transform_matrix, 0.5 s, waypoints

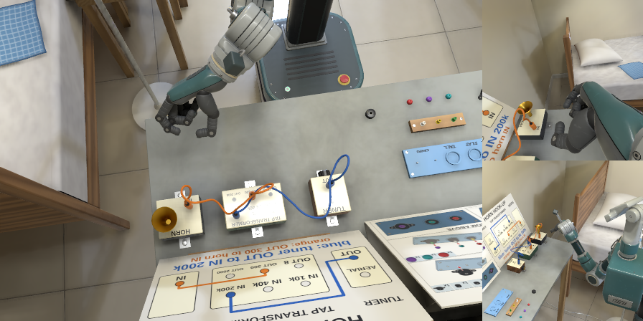R 523 -434 156, 68 -20 -71, -28 -96 1, 16, tips 17 25 106, 17 68 107, 7 43 74, -10 40 66, -22 39 59. Camera 784 -353 835, -28 1 -96, 16 99 -3
matrix: 0.682 -0.276 0.678 0.523 -0.186 -0.961 -0.203 -0.434 0.708 0.012 -0.706 0.156; gripper: 0.016; thumb: 0.017 0.025 0.106; index: 0.017 0.068 0.107; middle: 0.007 0.043 0.074; ring: -0.010 0.040 0.066; little: -0.022 0.039 0.059

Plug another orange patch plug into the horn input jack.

matrix: 0.683 -0.276 0.676 0.523 -0.187 -0.961 -0.203 -0.434 0.706 0.012 -0.708 0.157; thumb: 0.018 0.025 0.106; little: -0.021 0.039 0.059
